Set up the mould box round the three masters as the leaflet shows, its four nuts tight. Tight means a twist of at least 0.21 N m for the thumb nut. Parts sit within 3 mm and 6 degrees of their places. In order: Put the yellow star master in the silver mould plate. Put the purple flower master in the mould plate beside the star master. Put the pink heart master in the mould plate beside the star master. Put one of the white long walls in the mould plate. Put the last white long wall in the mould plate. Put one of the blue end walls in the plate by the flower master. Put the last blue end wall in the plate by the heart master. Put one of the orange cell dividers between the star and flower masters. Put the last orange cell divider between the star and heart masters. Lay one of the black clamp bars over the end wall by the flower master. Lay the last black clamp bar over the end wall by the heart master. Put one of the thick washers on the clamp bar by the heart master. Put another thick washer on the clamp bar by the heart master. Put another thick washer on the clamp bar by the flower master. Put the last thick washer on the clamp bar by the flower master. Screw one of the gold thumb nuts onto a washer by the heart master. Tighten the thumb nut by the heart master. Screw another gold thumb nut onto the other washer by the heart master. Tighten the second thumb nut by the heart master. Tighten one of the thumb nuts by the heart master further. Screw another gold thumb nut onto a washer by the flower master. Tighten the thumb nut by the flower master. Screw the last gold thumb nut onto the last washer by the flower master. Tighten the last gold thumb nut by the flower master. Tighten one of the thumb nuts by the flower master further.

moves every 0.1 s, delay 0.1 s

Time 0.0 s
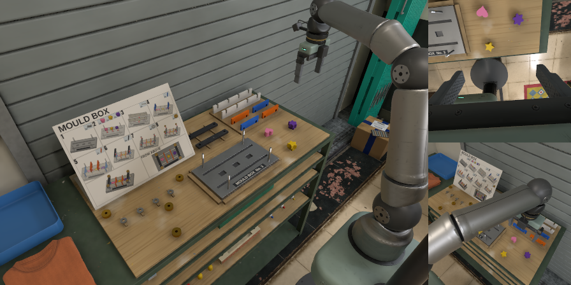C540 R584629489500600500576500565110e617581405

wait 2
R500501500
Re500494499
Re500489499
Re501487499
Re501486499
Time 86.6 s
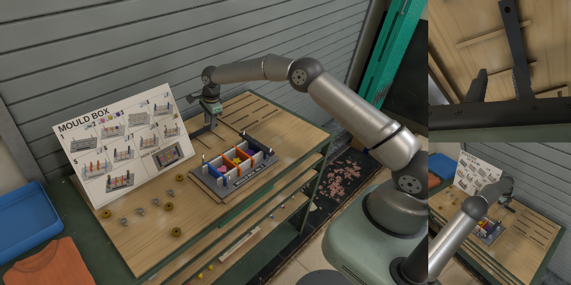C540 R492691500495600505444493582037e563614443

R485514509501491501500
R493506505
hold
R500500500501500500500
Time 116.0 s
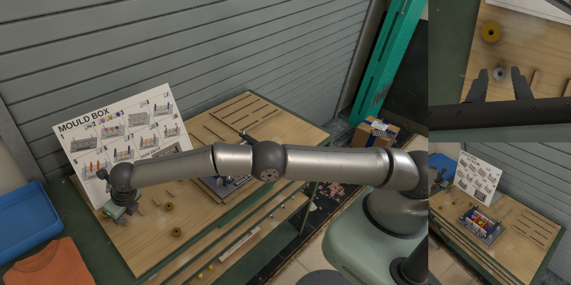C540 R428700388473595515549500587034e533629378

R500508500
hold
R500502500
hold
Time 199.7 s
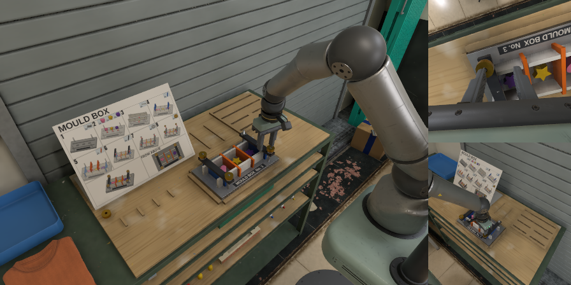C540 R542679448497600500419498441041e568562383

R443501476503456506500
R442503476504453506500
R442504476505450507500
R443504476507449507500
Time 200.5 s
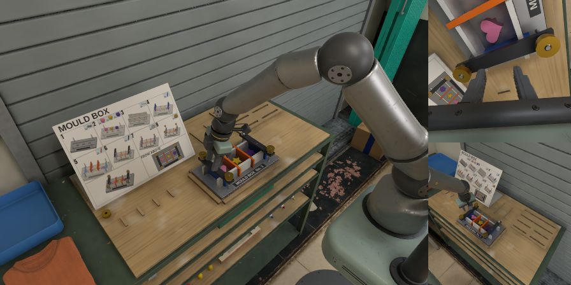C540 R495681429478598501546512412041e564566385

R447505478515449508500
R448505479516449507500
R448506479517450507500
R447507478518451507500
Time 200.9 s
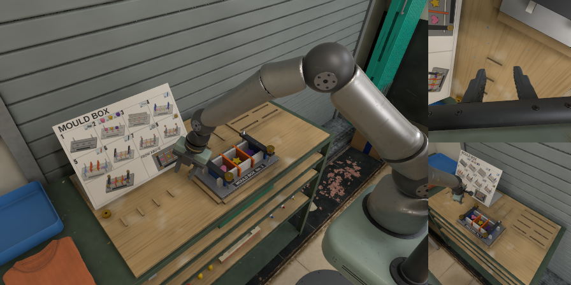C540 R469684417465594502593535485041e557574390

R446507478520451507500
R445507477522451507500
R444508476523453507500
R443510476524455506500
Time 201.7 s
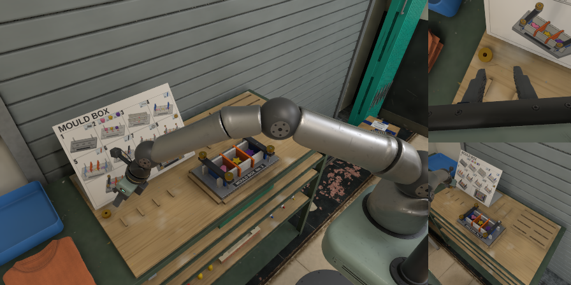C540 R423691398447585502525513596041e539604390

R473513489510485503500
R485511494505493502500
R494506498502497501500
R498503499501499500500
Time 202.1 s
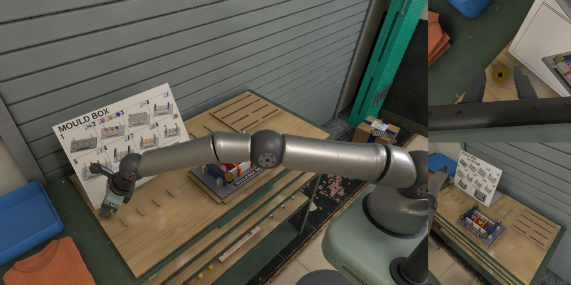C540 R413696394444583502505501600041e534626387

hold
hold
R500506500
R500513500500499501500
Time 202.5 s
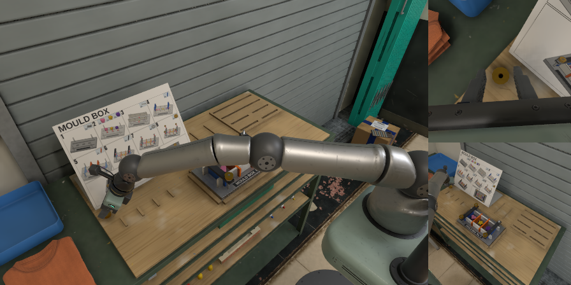C540 R413697394444583502504500600041e533628387

R500515500
R501512501500500500500
R501507500
R500502500
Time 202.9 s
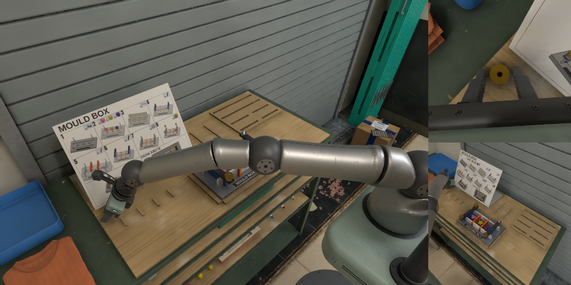C540 R413702394444583502504500600041e533631387

hold
R500500500500500500460
hold
hold
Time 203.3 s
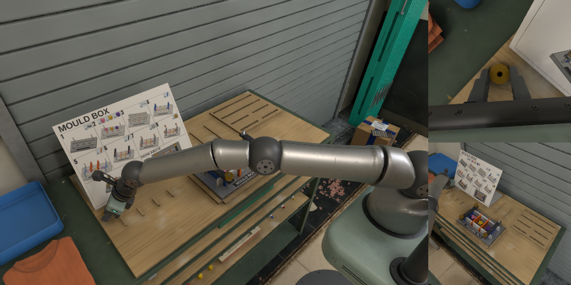C540 R413702394444583502504500600028e533631387

hold
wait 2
R503491502
R507482506500499500500
R519476515500498500500
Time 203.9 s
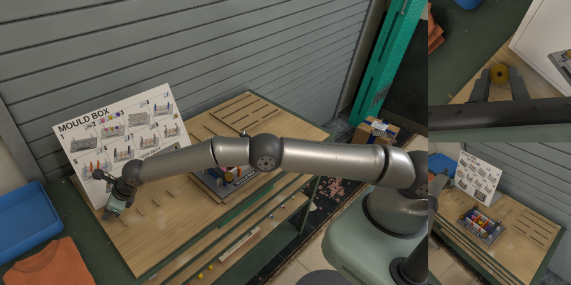C540 R414698395444583502503500600028e534624388

R532477524500498499500
R542477530500497499500
R546480533499496499500
R548483534499495499500
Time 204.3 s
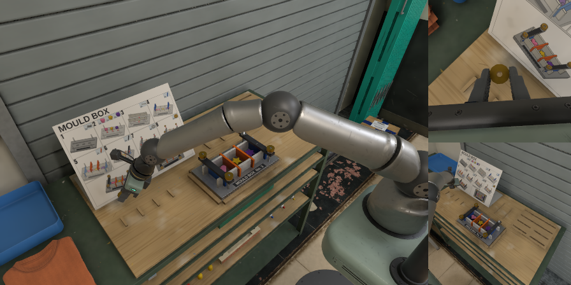C540 R428690405444583500499500600028e540604396

R549484535500495499500
R548486535500495499500
R548487535500495499500
R549488536500495499500
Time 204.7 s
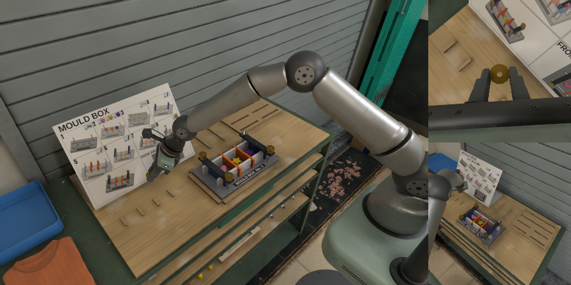C540 R450683421445583496492500600028e555586413

R549489536499494499500
R549490536499494500500
R549491537499495500500
R549491536500495500500
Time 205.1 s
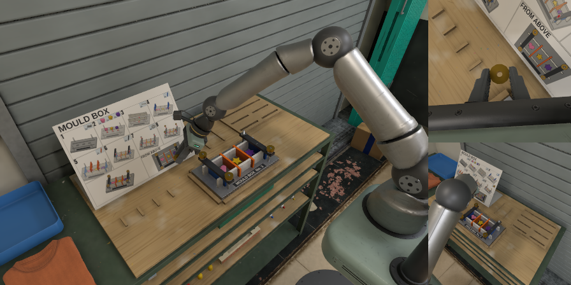C540 R474677438445583491483500599028e579576433

R548492536500495500500
R549493536499495500500
R549494537499495500500
R549495536500495500500
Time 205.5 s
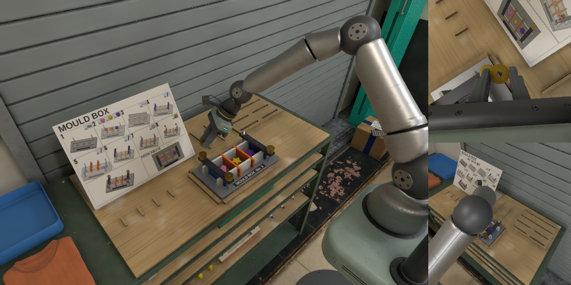C540 R493674452446583487477500597028e595575442

R549496535500495500500
R549498536500495500500
R548500536499496500500
R542504531499497500500
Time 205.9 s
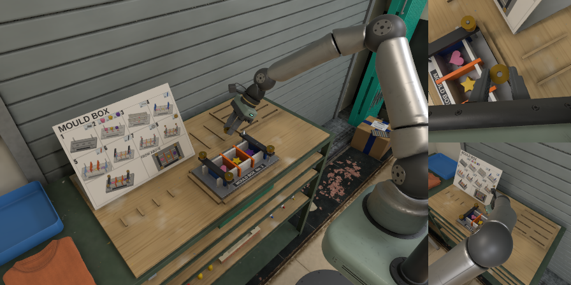C540 R518673470447583483469500595028e621577451

R534507525500497500500
R522510517
R512511509
R505508504
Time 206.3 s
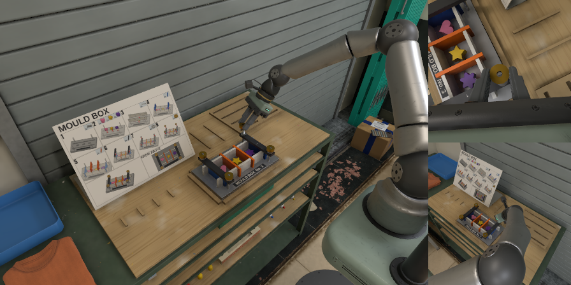C540 R529677478447583481466500594028e629581454

hold
hold
hold
hold
R501503500
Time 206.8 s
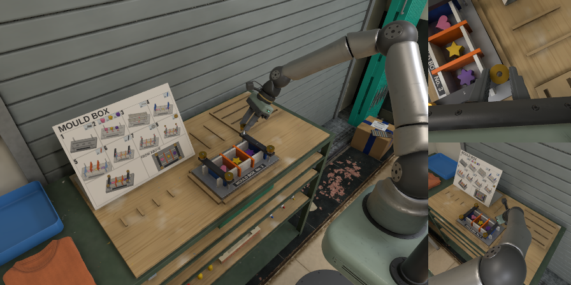C540 R529677479447583481467500594028e629582455

R501506500500500501500
R500508500
R500507500
R500508500
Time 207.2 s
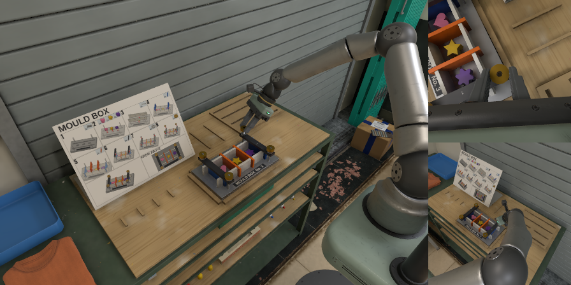C540 R529680479447583481467500594028e629583456

R500508500
R500505500
hold
hold
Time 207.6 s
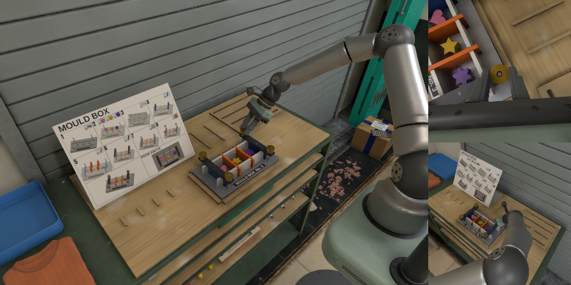C540 R529683479447582481467500594027e629585457

R500501500500500500515
hold
hold
hold
R500500500506492499500
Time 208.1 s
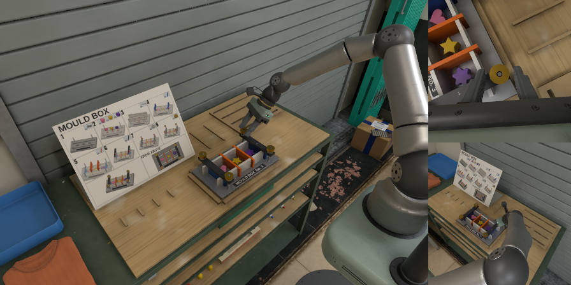C540 R529683479447582481467500594042e629585457

R500500500516477498500
R500500500521467497500
R500500500522464497500
R500501500521463497500
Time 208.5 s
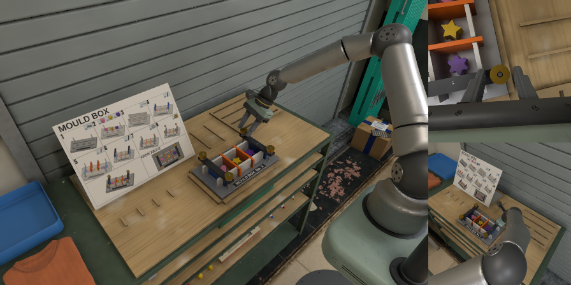C540 R530683479454587483440483578042e626584456

R501501500520462496500
R500501500518462495500
R500500500516462495500
R500500500515461494500
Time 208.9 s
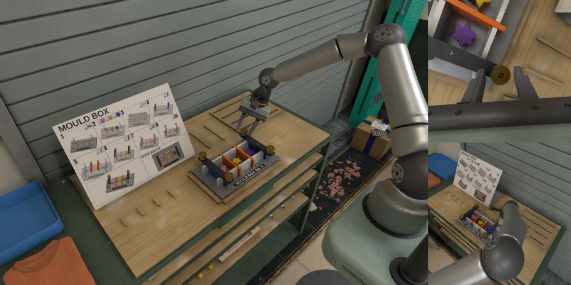C540 R530683479468594488407472525042e622584456

R500500500514460494500
R500500500512460494500
R501501501510460493500
R500501500509459492500
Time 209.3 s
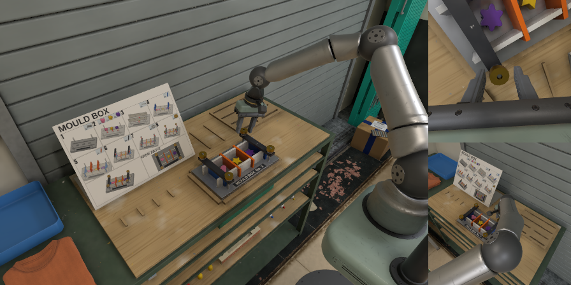C540 R530683479482598494410481461042e617586457

R500500499508459491500
R501500500505465492500
R500501500503475495500
R500500501502486497480
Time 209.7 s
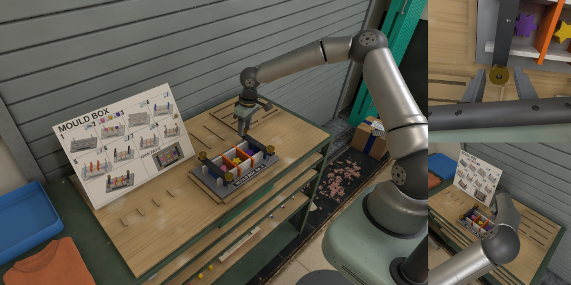C540 R530684479498600499450498413042e611590458

hold
hold
hold
R500500500500500500493
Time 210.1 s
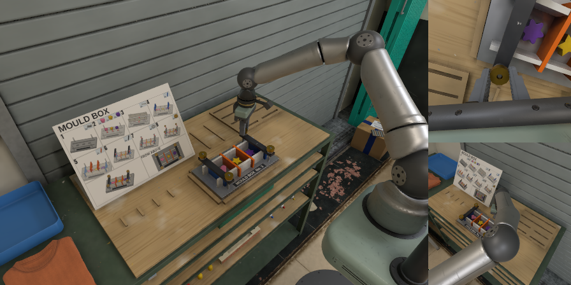C540 R530683479500600500457500410027e611590458

R500500500500500500504
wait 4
R500500499500524500500
R500500499500548500500
R500500499500555500500
R500500500500556500500e491489490
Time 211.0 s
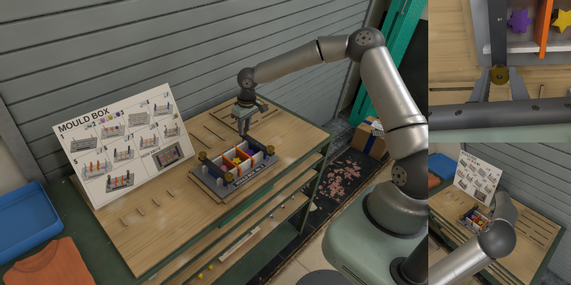C540 R530683479500600500421500438027e609587456

R500500500500556500500
R500500500500556500500
R500500500500557500500
R500500500500557500500
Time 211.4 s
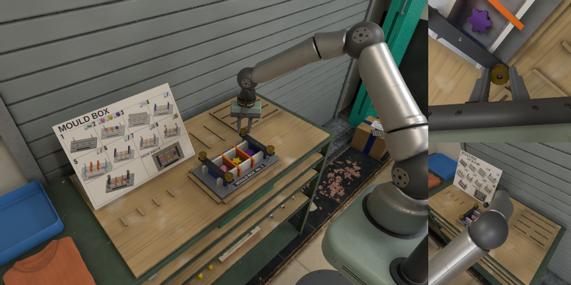C540 R530683479500600500402500520027e604581451

R500500500500556500500
R500500500500556500500
R500500500500557500500e489492489
R500500500500556500500
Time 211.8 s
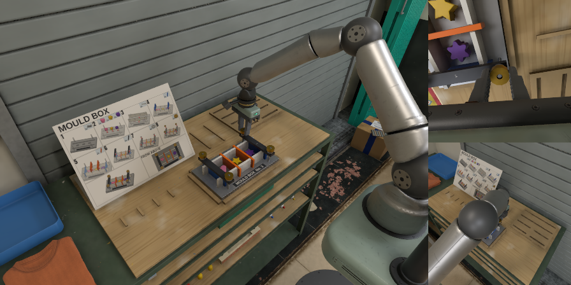C540 R530684479500600500462500592027e597576444

R500500500500556500500
R500500500500556500500
R500500500500556500500
R500500500500556500500
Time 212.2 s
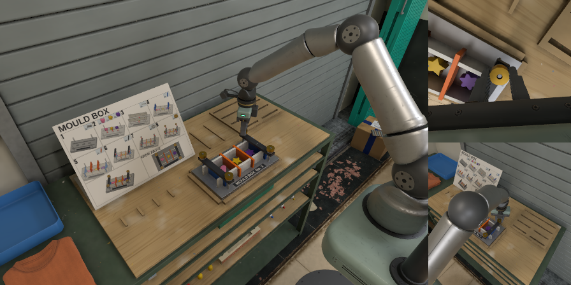C540 R530684479500600500545500589027e591573438

R500500500500556500500
R500500500500557500500
R500500500500556500500
R500500500500556500500e489499489
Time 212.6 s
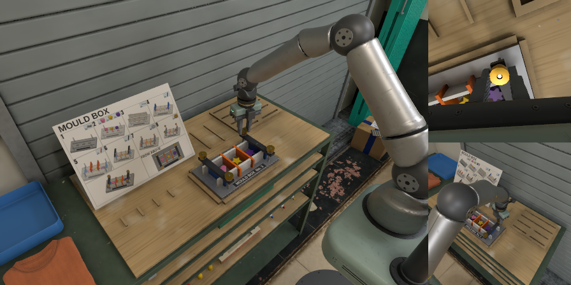C540 R530684479500600500597500524027e585571431

R500500500500556500500
R500500500500556500500
R500500500500557500500
R500500500500556500500
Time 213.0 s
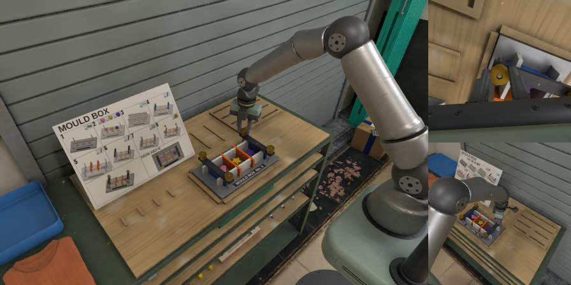C540 R530684479500600500581500441027e580571426

R500500500500556500500
R500500500500556500500
R500500500500556500500
R500500500500557500500e488502490
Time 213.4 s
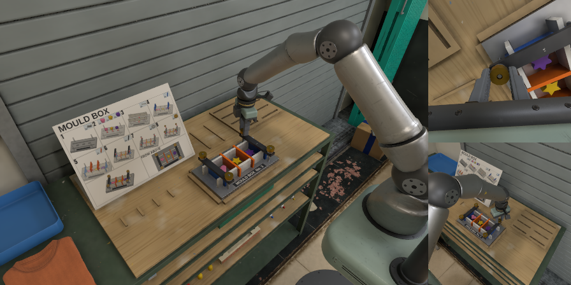C540 R530684479500600500519500402027e575571421

R500500500500557500500
R500500500500556500500
R500501500500556500500e480508482
R500501500500553500500e470515473
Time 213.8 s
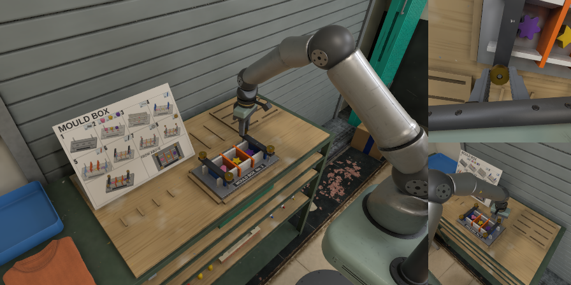C540 R530684479500600500437500422027e569572416

R500501500500539500500e468519471
R500500500500523499511e471521474
R500500500500511499500e482514484
hold
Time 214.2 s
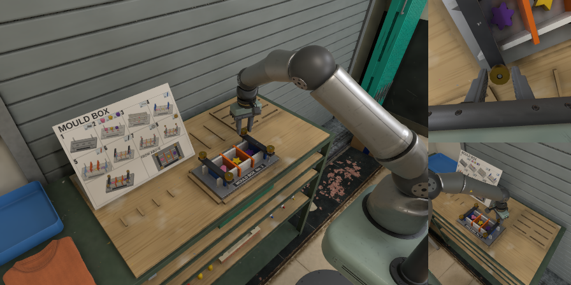C540 R530684479500600500407500464038e555581404

hold
R500501500500495500500
R500500500500475500500
R500500500500455500500
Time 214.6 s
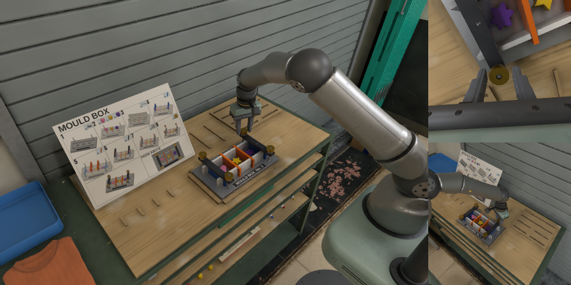C540 R530684479500600500414500449038e556580405

R500500500500446500500
R500500500500443500500
R501500500500443500500
R500500500500444500500
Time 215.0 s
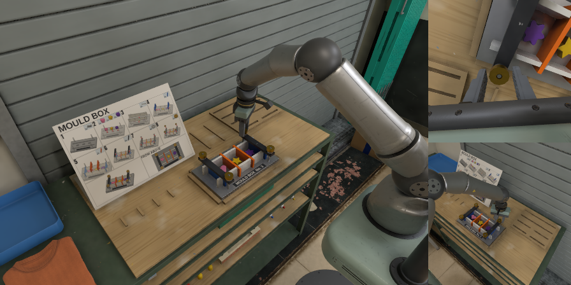C540 R530684479500600500471500404038e561577409

R500500500500444500500
R500500500500444500500
R500500500500443500500
R500500500499443500500
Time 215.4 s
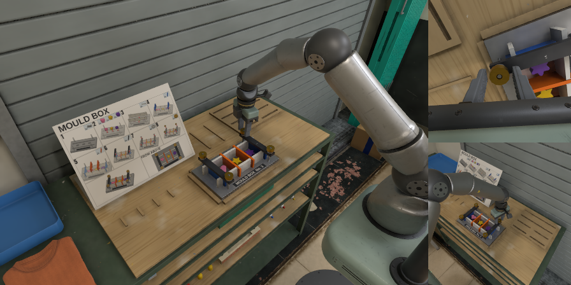C540 R530684479500600501554500416038e567573414

R500499500499444500500
R500500500500444500500
R500500500500444500500
R500500500500444500500
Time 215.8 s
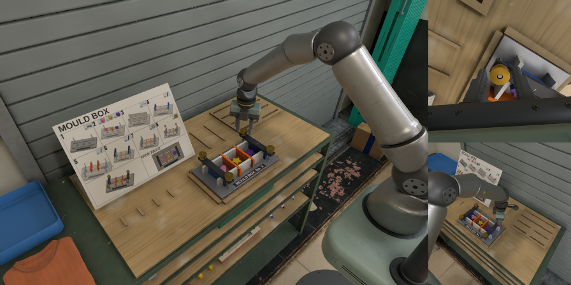C540 R530684479500600500600500497038e575571421

R500500500500444500500
R500500500500443500500
R500500500500444500500
R500500500500444500500
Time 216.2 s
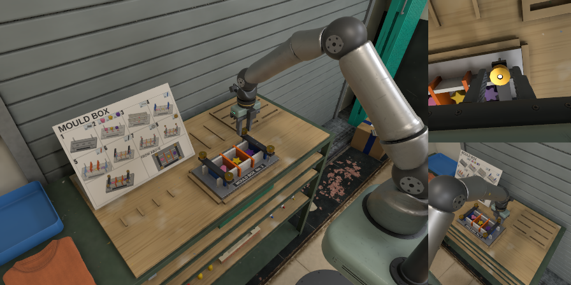C540 R530684479500600501574500567038e579571426

R500500500500444500500
R501501500499444500500
R501500500500444500500
R500500500500443500500
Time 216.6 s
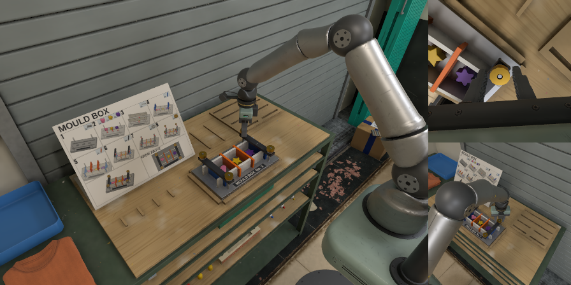C540 R530684479500600500497500600038e585571432

R499500499500443500500
R500500500500444500500
R501500500500444500500
R500500500500444500500
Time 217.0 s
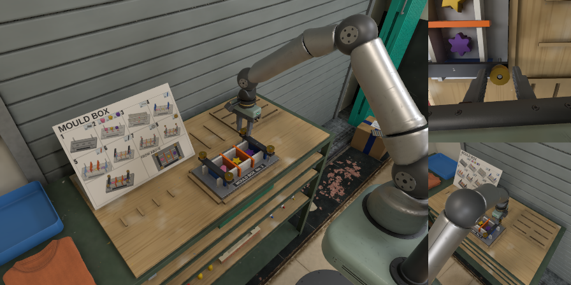C540 R530684479500600500422500562038e591573437

R499501500500444500500
R500501500500443500500
R500500500500444500500
R500500500500444500500
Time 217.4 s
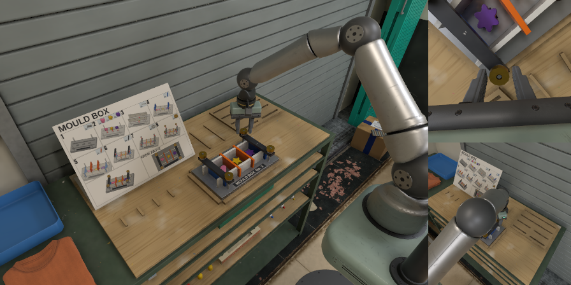C540 R530684479500600500405500470038e598577445

R500500500500444500500
R500500500500446500500
R500500500500460500500
R500500500499477500484
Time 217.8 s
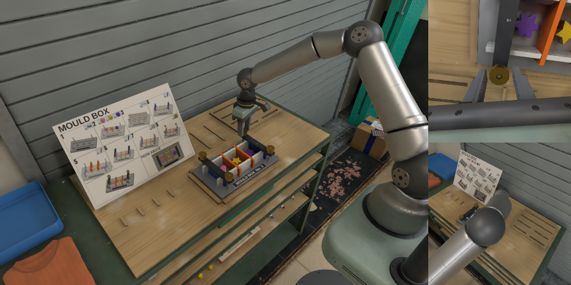C540 R530684479500600501451501413038e603581450

R500500500499490500500
hold
hold
hold
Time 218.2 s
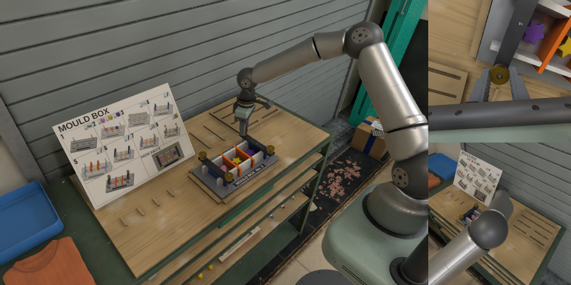C540 R530684479500600500460500409027e604581451

R500500500500500500493
R500500500500500500504
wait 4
R500500499500524500500
R500501499500548500500
R500501499500556500500
R500501499500557500500
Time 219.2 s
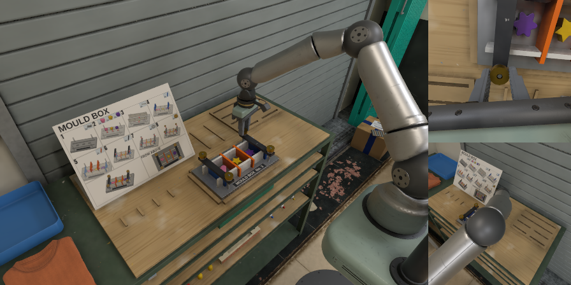C540 R530684479500600500423500436027e600578447

R500501499500557500500
R500501499500556500500
R500501499500556500500
R500501499500557500500
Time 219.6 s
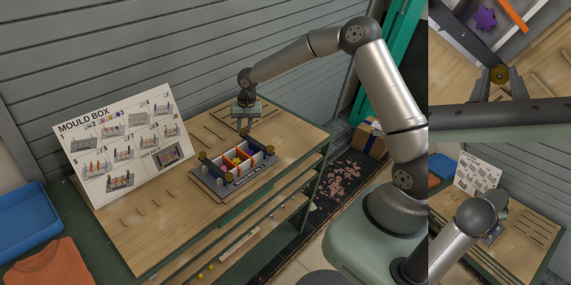C540 R530684479500600500400500507027e596575442

R500501499500557499500
R500501499500556499500
R500501499500556500500
R500501500500557500500
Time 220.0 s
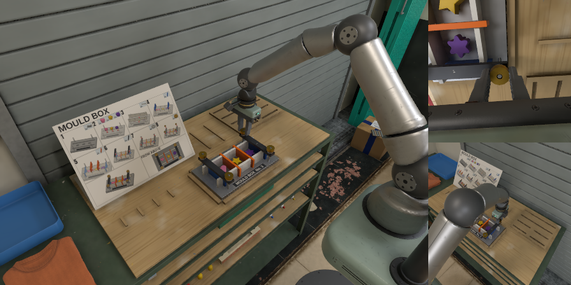C540 R530684479500600500441500581027e590572436

R500501500500557500500
R500501500500556500500
R500500500500556500500
R500500500500557500500
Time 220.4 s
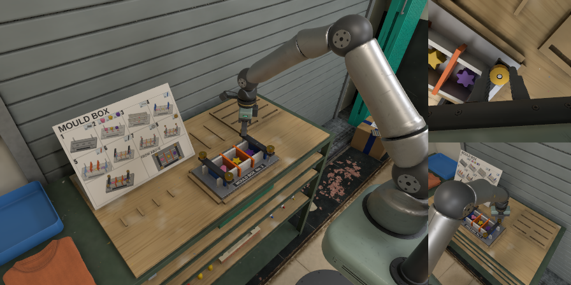C540 R530684479500600500534500594027e582571429

R500500500500557500500
R500500500500556500500
R500500500500556500500
R500500500500557500500
